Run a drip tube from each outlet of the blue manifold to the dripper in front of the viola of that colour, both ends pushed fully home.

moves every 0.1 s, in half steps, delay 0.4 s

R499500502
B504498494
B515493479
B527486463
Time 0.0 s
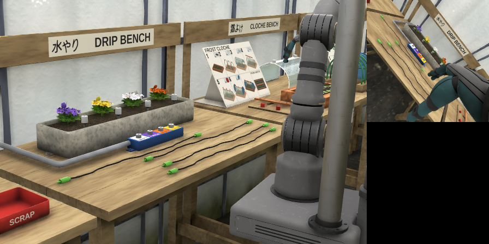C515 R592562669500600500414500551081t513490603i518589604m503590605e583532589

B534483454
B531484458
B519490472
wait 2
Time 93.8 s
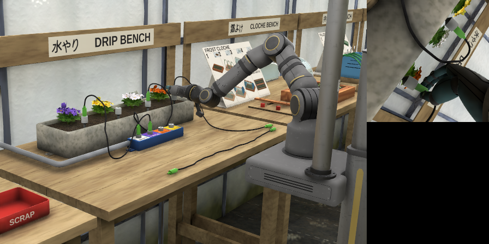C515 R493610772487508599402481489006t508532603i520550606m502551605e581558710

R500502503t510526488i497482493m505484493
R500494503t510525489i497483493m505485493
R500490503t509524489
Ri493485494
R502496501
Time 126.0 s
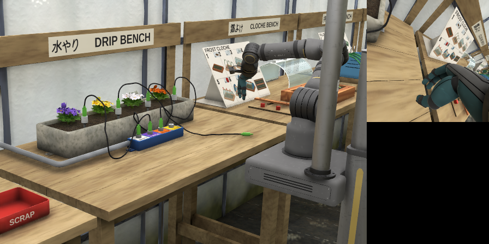C515 R562615774505600500493501600024t513521604i520558605m505558605e628559705

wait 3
B499501500
B495507500
B487518499
B478531499
B471542499
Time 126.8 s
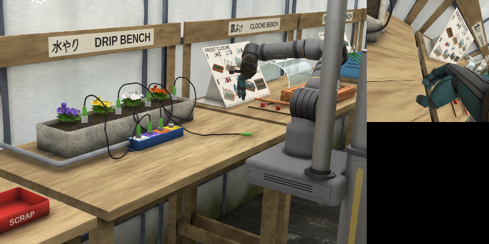C515 R561615774505600500493501600024t513521604i520558605m505558605e628559705

B466548499
B465549498
B468545498
B474537499
B481526499
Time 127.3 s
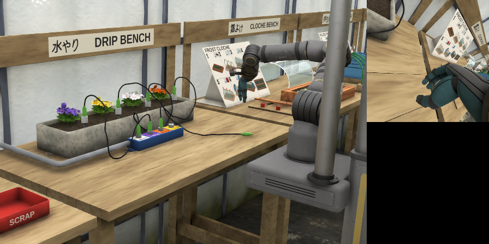C515 R561615757505600500493501600024t513521604i520558605m505558605e627559685

B491513500
hold
hold
hold
hold
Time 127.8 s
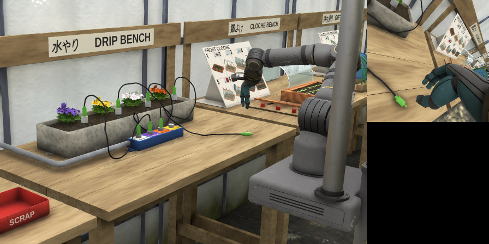C515 R560615733505600500493500600024t513521604i520558605m505558605e627559664

hold
hold
R498522503
R498542503
R496556505
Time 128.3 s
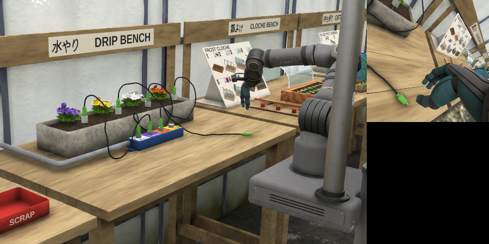C515 R560615734505600500493501600024t513521604i520558605m505558605e627559664

R496550505
R498532503
hold
hold
hold
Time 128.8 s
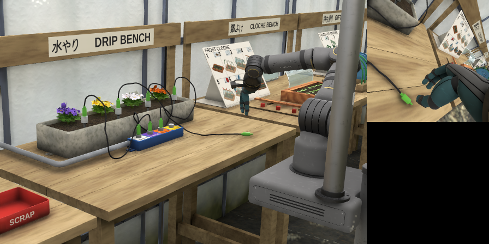C515 R560623734505600500493501600024t513521604i520558605m505558605e626561666

R497526500
R497554500e501524516
R497576500
R500576500
R500562500
R500546500
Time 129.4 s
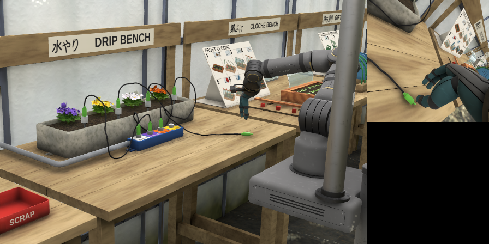C515 R560626735505600500493501600024t513521604i520558605m505558605e626562667

R500526500
hold
hold
Rt500502500i500499500m500498500
Rt500504500i500497500m500496500
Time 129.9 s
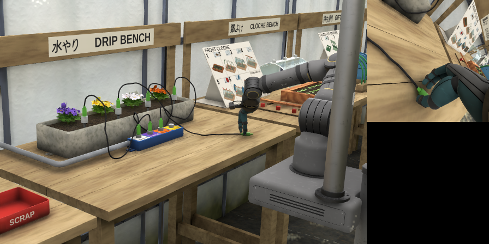C515 R559641735505600500493501600024t513521604i520558605m505558605e625568671

hold
Rt500503500i500496500m500496500
Rt500503500i500496500m500496500
Rt500503500i500496500m500496500
Rt500503500i500495500m500496500
Rt500501500i500495500m500496500
